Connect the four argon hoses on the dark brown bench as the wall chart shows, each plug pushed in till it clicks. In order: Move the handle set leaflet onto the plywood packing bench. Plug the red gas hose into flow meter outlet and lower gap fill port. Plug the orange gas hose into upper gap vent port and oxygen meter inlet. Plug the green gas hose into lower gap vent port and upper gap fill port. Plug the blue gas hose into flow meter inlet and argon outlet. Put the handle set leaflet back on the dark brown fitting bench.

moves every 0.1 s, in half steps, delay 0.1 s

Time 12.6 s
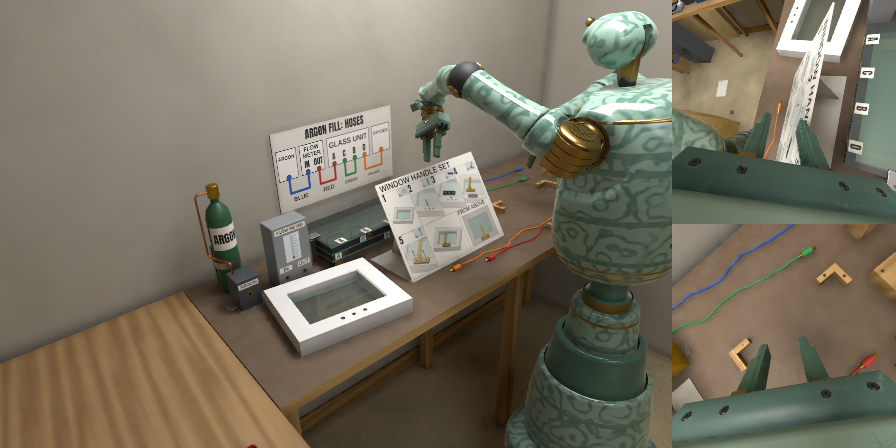C525 R668644656494587549599500513038e736576655 L563611594487575435447550568034e579549561

B518508490
B513506492
B508504495
B504502498
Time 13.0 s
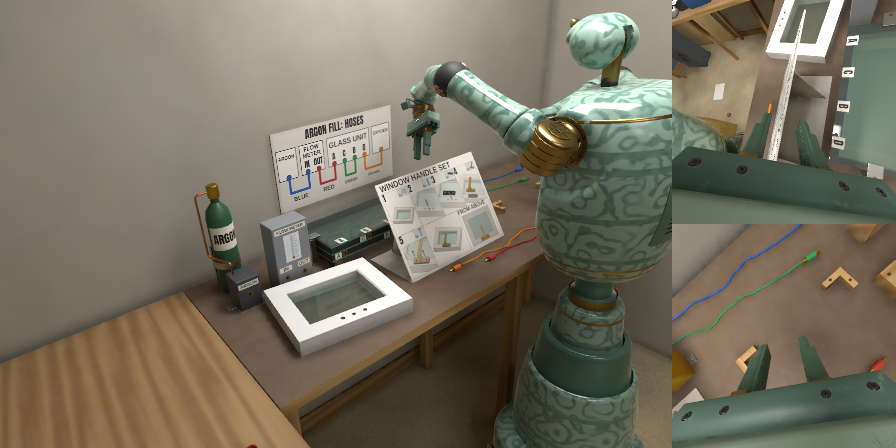C525 R664645660495587549599500510038e732576657 L558611601485575435449550570034e573549567

L503498495500500500500
hold
hold
hold
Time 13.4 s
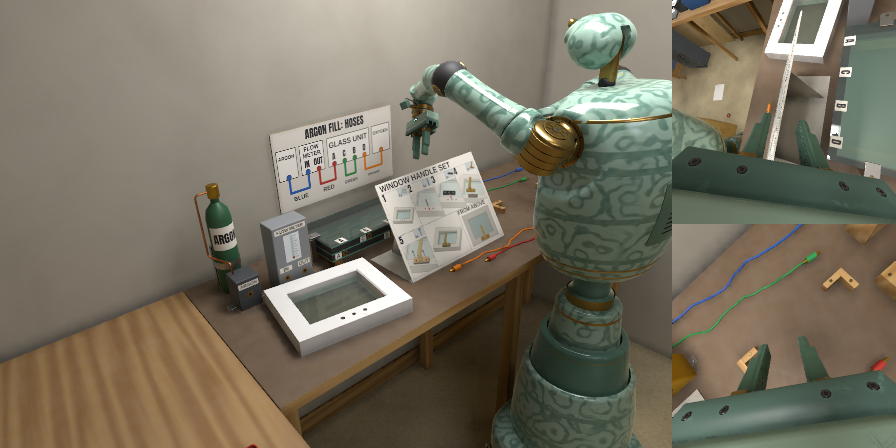C525 R664644660495587549600500510038e731576657 L557611602485575435450550570034e572549568

hold
L508520488
L516542479
L520552474
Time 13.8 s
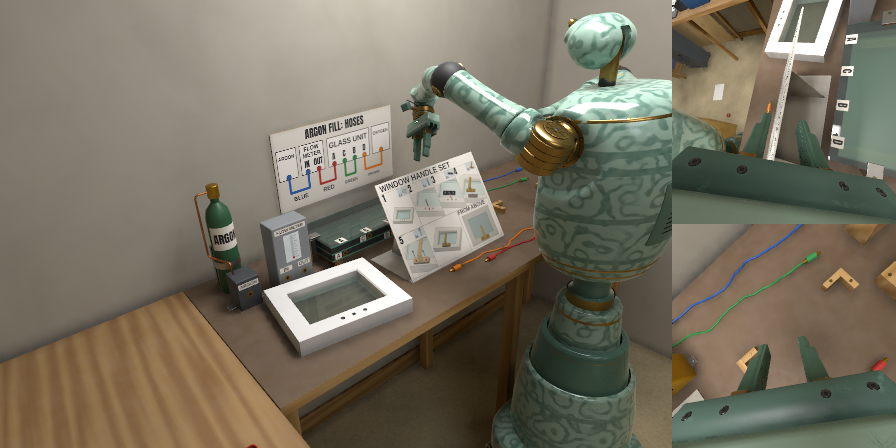C525 R664644660495587549600500510038e731576657 L559614600485575435450551570034e571549568

L518552474
L518550474
L518548474502498500500
L511530484
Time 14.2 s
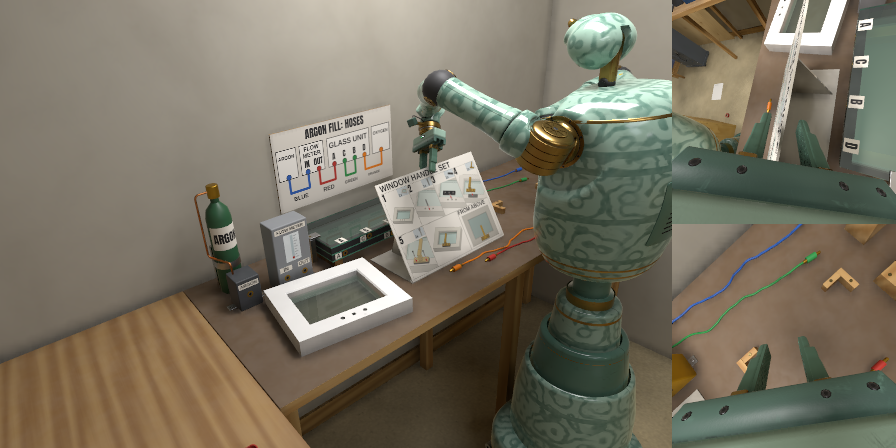C525 R664644660495587549600500510038e731576657 L562625595485575435450550570034e565553565

L505510493
hold
L502498500500500500496
hold
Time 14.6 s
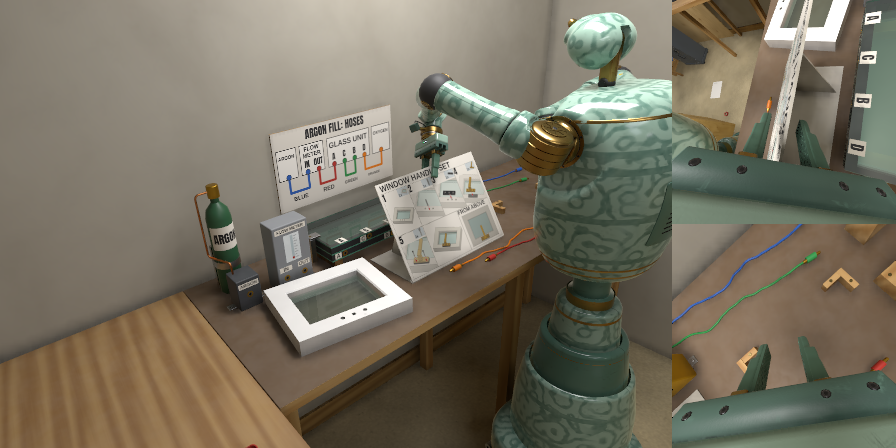C525 R664644660495587549600500510038e731576657 L563627594485575436449550570031e562555564

L500500500500500500496
hold
L500498500500500500496
hold
